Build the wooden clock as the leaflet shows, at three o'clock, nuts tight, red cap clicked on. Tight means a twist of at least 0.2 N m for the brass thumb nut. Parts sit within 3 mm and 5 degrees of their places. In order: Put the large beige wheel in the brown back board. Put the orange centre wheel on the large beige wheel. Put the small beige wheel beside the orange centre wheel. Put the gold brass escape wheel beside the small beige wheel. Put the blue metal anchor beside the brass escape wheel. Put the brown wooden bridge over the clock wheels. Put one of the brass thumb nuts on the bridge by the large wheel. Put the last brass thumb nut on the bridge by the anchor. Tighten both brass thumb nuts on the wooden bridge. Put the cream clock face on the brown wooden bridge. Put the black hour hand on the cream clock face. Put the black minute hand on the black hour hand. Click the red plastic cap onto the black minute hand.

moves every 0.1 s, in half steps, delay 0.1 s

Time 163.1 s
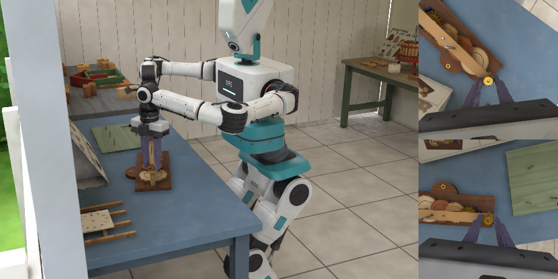C521 R438674709500600500488500599037e434617783 L447674636500600500590500457037e515619608

R498500499500448500500 L500500500500448500500
R500500500500482500500
hold
R500500500
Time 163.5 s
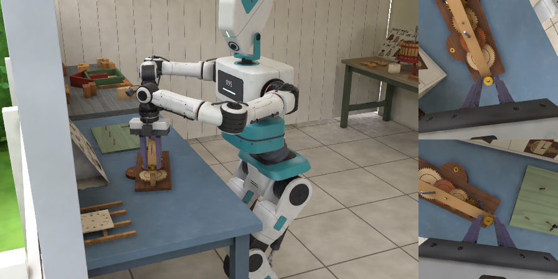C521 R438674709500600500457500590037e434617783 L446674636500600500599500487037e515619608

R500500500500500500463 L500500500502500501463
hold
L500500500500500500500
hold
hold
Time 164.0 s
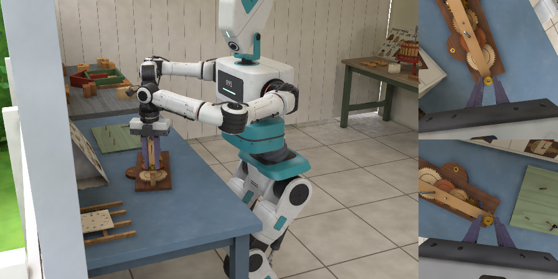C521 R438674709500600500457500590037e434618783 L447674635500600500599500487025e516620608

hold
hold
hold
R500500500500508500500 L500500500500506500500
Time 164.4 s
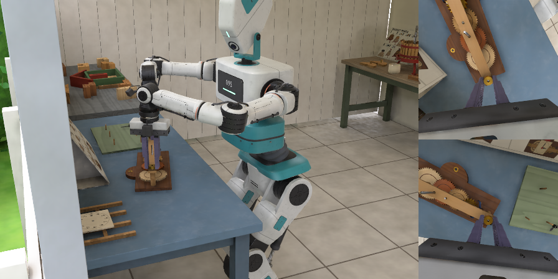C521 R438674709500600500457500590025e434618783 L447674635500600500599500487025e515620608

R500500500500538500500 L500500500500538500500
R500500500500572500500 L500500500500572500500
R500500500500588500500 L500500500500586500500
R500500500500590500500 L500500500500590500500
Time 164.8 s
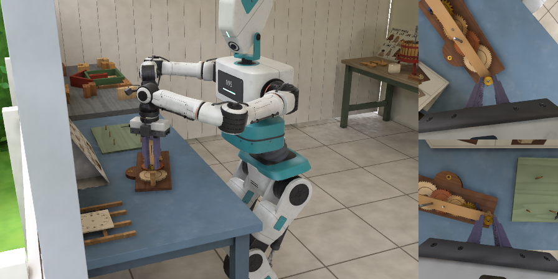C521 R438674709500600500492500600025e434617783 L447674636500600500589500454026e516620608

R500500500500592500500e501490503 L500500500500592500500
R500500500500592500500 L500500500500592500500
R500500500500590500500 L500500500500590500500
R498500499500590500500 L500500500499590502500
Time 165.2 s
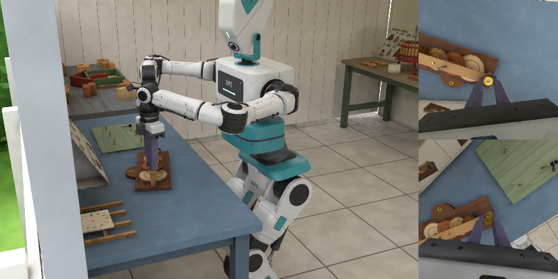C521 R438674709500600500556500583026e434616784 L447674636500600501540501408026e515620608

R500500500500592500500 L500500500499592502500
R500500500500586500500 L500500500498586499500
R500500500500554500500 L500500500498554499500
hold
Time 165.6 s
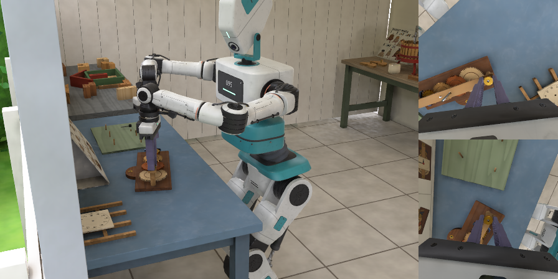C521 R438674709500600500594500534026e434615784 L447674636500600500478500402026e515620608

hold
hold
R500500500501500498512 L500500500500500500512
hold
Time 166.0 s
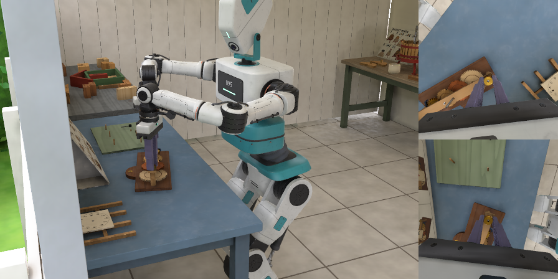C521 R438674709500600500595500531025e434615784 L447674636500600500475500403025e515620608

R500500500500500500500
hold
hold
hold
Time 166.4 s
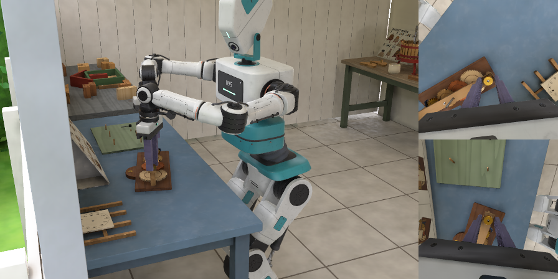C521 R438674709500600500595500531037e434615784 L447674636500600500475500403037e515620608

R500500500500476500500 L500500500500476500500
R500500500500432500500 L500500500500430500500
R500500500500400500500 L500500500502400501500
R500500500500390500500 L500500500502392501500
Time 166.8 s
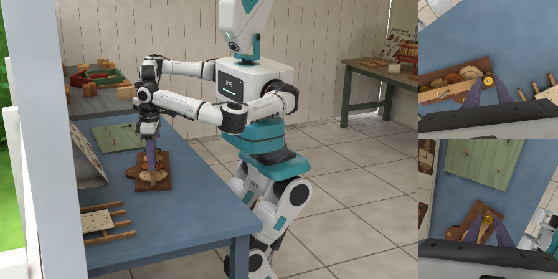C521 R438674709500600500573500568037e434616783 L447674636500600500519500402037e516620608

R500500500500390500500e500500500 L500500500500390500500
R500500500500390500500 L500500500501390498500
R500500500500414500500 L500500500500414500500
R500500500500458500500 L500500500500458500500
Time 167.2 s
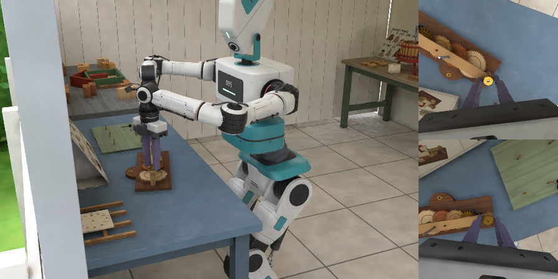C521 R438674709500600500505500600037e434617783 L446674636500600500581500442037e515620608

hold
hold
R500500500498500499463 L500500500500500500463
hold
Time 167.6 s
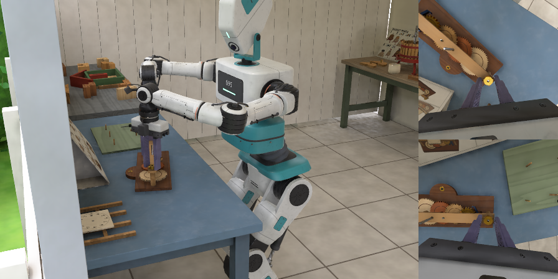C521 R438674709500600500500500600037e434617783 L446674636500600500584500446037e515620608

hold
hold
hold
hold
R500500500500506500500
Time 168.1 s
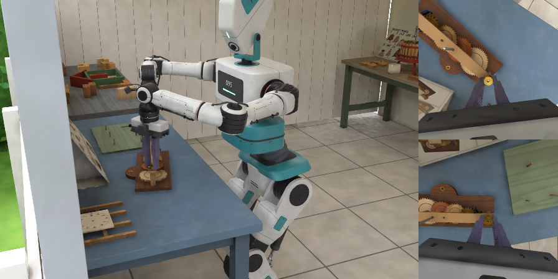C521 R438674709501600500500500600025e434617784 L446674636500600500584500446025e515620608

R500500500502524501500
R500500500502542501500
R498500499500540500500
R500500500500528500500
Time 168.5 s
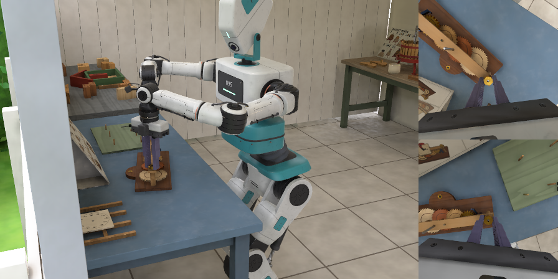C521 R438674709500600500520500598025e434617783 L446674636500600500584500446025e515620608

R500500500500520500500
R500500500500518500500
R500500500500518500500
R500500500500520500500
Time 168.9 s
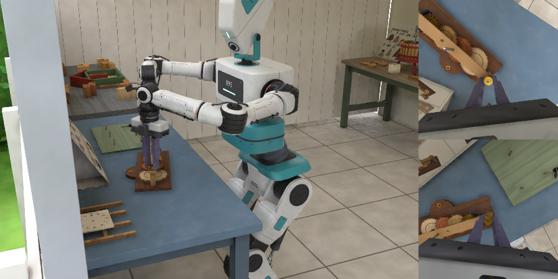C521 R438674709500600500537500593025e434617783 L446674636500600500584500446025e515620608

R500500500500534500500
R500500500500546500500
R500500500500498500500
hold
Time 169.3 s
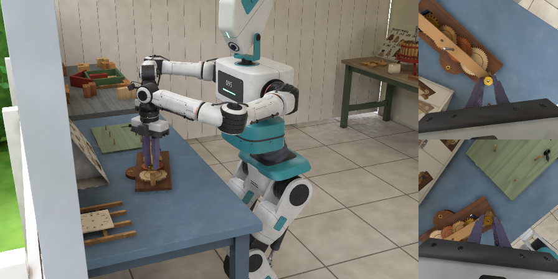C521 R438674709500600500550500586025e434616783 L446674636500600500584500446025e515620608

hold
hold
hold
L500500500500524500500
L500500500500546500500
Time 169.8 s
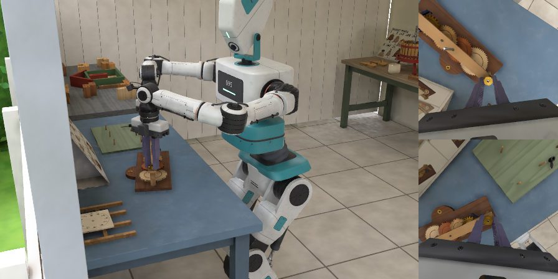C521 R438674709500600500546500589024e434617783 L446674635500600500580500440025e515620608

L500500500500554500500
L500500500500556500500
L500500500500556500500
L500500500500554500500
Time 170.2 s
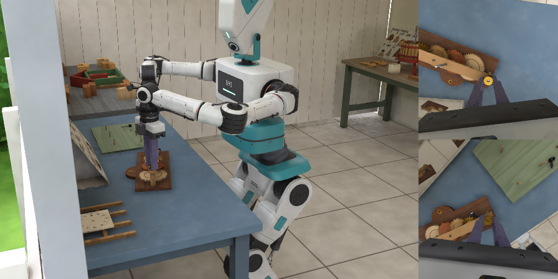C521 R438674709500600500546500589024e434617783 L446674636500600500554500416026e515620608

L500500500500542500500
L500500500500526500500
L500500500500520500500
L500500500500518500500
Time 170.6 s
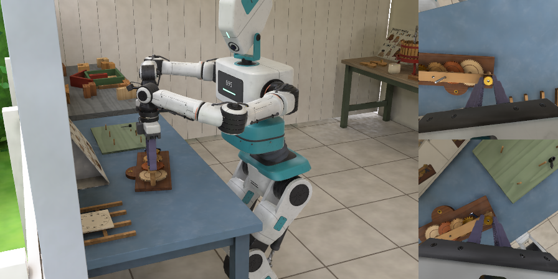C521 R438674709500600500546500589024e434617783 L446674636500600500529500404025e515620608

L500500500500518500500
L500500500500522500500
L500500500500534500500
L500500500500546500500
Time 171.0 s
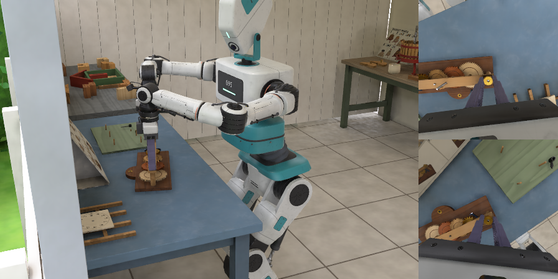C521 R438674709500600500546500589024e434617783 L446674636500600500514500401025e515620608

L500500500498540499500
L500500500498528499500
L500500500500520500500
L500500500500518500500
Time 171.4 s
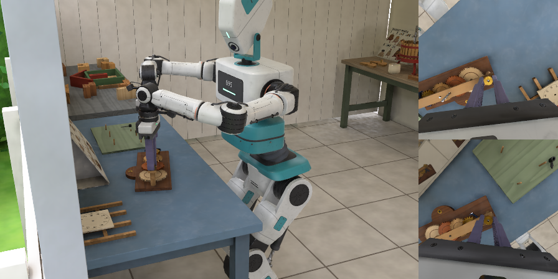C521 R438674709500600500546500589024e434617783 L446674636500600500487500401025e515620609

L500500500500518500500
L500500500500518500500
hold
L500500500500504500500
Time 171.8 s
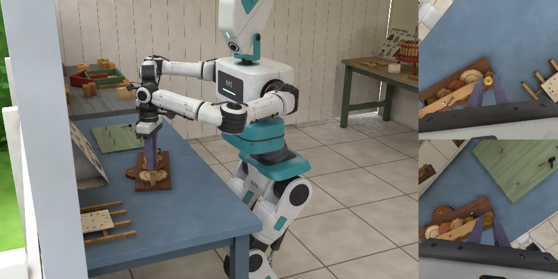C521 R438674709500600500546500589024e434617783 L446674636500600500476500403025e515620609

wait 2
R500500500500500500515 L500500500500500500540
L500500500500500500540
L500500500500500500540
L500500500500500500540
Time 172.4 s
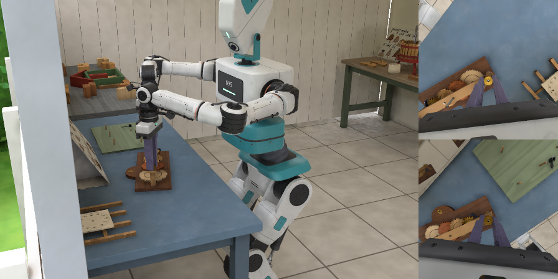C521 R438674709500600500546500589024e434617783 L446674636500600500475500403025e515620609

L500500500500500500540
L500500500500500500540
L500500500500500500540
L500500500500500500540
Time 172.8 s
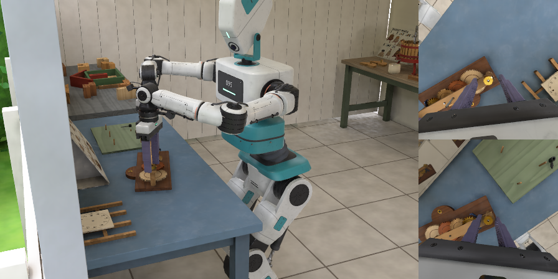C521 R438674709500600500546500589039e434617783 L446674636500600500475500403065e515620609

L500500500500500500540
L501500498500500500540
L501500498500500500526
hold
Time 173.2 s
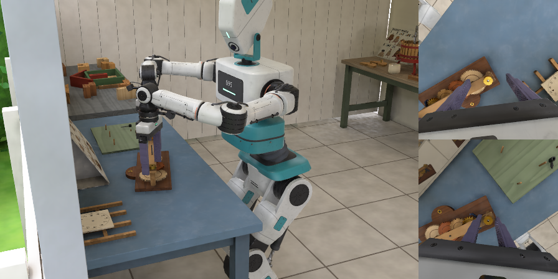C521 R438674709500600500546500589039e434617783 L446674635500600500475500403105e515620609

hold
hold
hold
R500494500 L500494500
R500488500 L500486500
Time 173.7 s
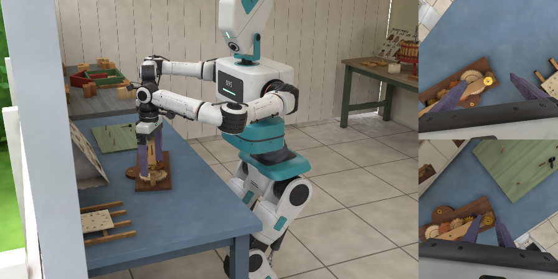C521 R438674709500600500546500589039e434616783 L446674635500600500475500403128e515620609

R500478500 L499478502
R500474500500494500500 L499474502500492500500
R500482500500464500500 L500482500500456500500
R500494500500432500500 L500494500500418500500
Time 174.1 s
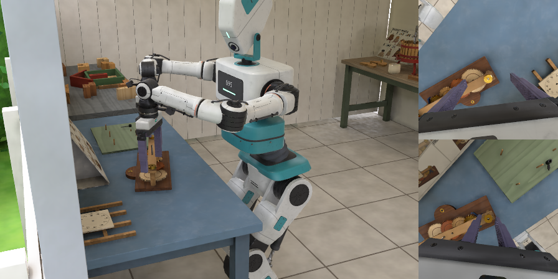C521 R438669709500600500541500591039e434615783 L446669636500600500481500402128e515617609

R500500500500418500500 L500500500500400500500
R500500500500416500500 L500500500500396500500
R500500500500416500500 L502500501500396500500
R499500502499420502500 L500500500500396500500
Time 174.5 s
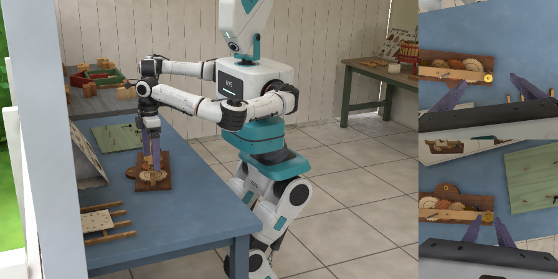C521 R438669709500600500481500598039e434616783 L446668635500600500553500415128e515617609

R491494507496446505500 L500500500500396500500
R477488514492476509500 L500500500500396500500
R464482524487488516500 L500500500499396502500
R456478531484488522500 L500500500499398502500
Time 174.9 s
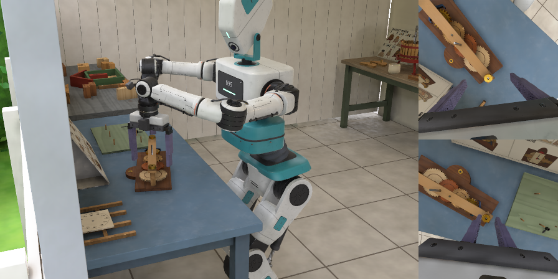C521 R435667711495600495449502586039e435616789 L446668635500600500598500478128e515618609

R451476533482486523500 L500500500502398501500
R449474533482486523500 L500500500502396501500
R449474533481486524500 L500500500500396500500
R450474535481486524500 L500496500500402500500
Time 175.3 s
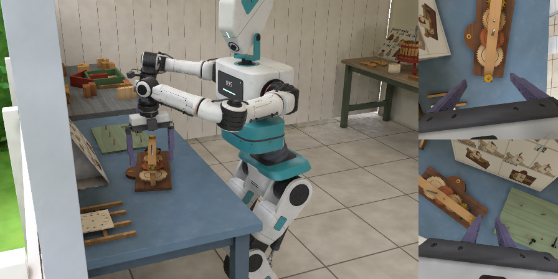C521 R424661718479596480440504580039e440617806 L446669635500600500585500553128e515618609

R450472535482484523500 L496478494501436503500
R451472533482484523500 L490462487501474507500
R452472531482486523500 L482462471501484513500
R457476529484488522500 L475472457502480520500
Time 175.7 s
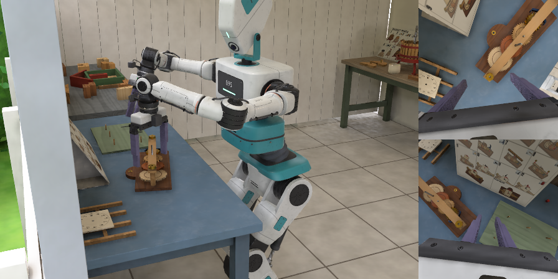C521 R413655726467587464430503572039e449620822 L445663633496600500557502582128e516615608

R461478525485488520500 L469486450503478523500
R469482522487490516500 L468496447504476526500
R477486518491494511500 L466504446504476526500
R484492513494496508500 L468508447502476525500
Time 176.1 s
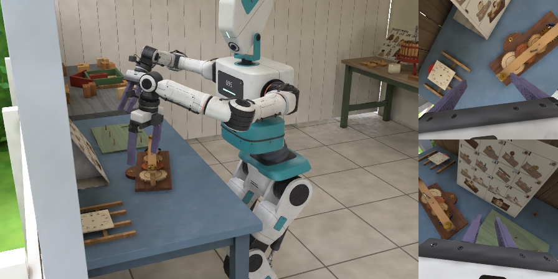C521 R405651731459578452425501566039e457621832 L438660622478598501540508591128e523617603

R489496506496498505500 L466512446502474525500
L468514447502474525500
R500500500500500500500 L469516445502476525500
L470516444504476526500
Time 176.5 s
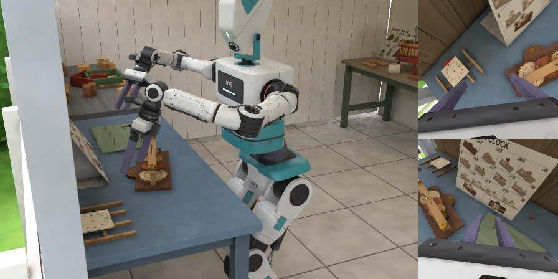C521 R403650732457575449424500565039e459621833 L431663611461592497520512597128e529622599

L469514445504476526500
L469514445502476525500
L469514445502474525500
L470516444504474526500
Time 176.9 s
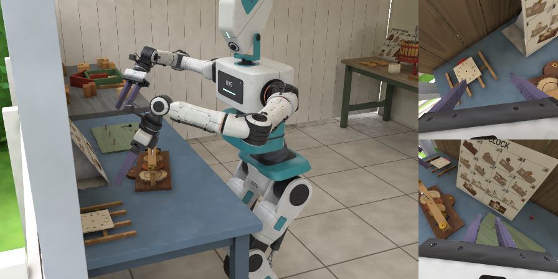C521 R404650732458575450424500564039e459621833 L425666598446584490500511599128e535627597

L470518444504476526500
L470520444502476525500
L472524444502476525500e510518498
L475526448503476523500e509518499
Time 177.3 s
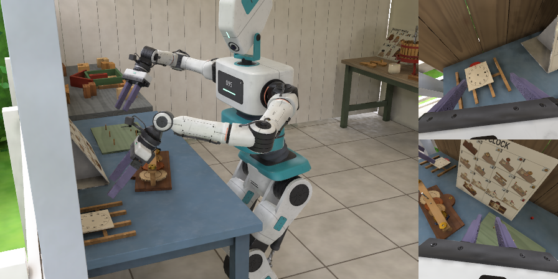C521 R404650732457575450424500564039e459621833 L418670586434573481479506598128e537632596

L479530454502478520500e503526503
L481534463501484518500
L487534475500490511500
L495528487499494506500
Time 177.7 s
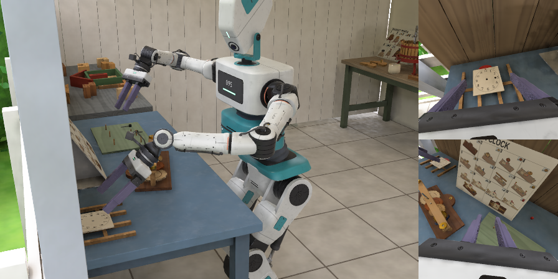C521 R404650732457575450424500564039e459621833 L414678577428564473465500594128e537637597

L498516495
hold
L500502500
hold
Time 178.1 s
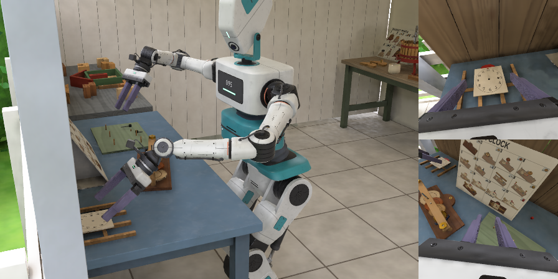C521 R404650732458575450424500564039e459621833 L413680576427562471463500593128e537638597

hold
hold
L496512498
L492526499
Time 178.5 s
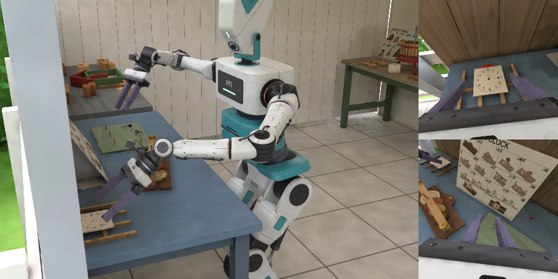C521 R404650732457575450424500564039e459621833 L413681576427562471463500593128e537638597

L490534498
L491532496
L493526497
L494520499
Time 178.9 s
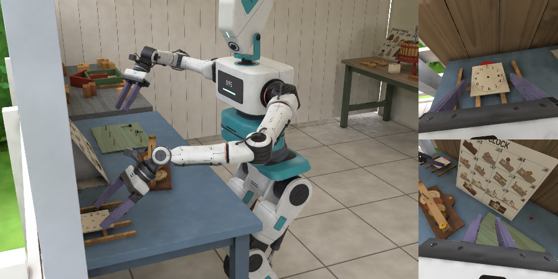C521 R404650732457575450424500565039e459621833 L411688575427562471463500593128e535642599

L497510501
hold
hold
L501500498
L501500498500500500460
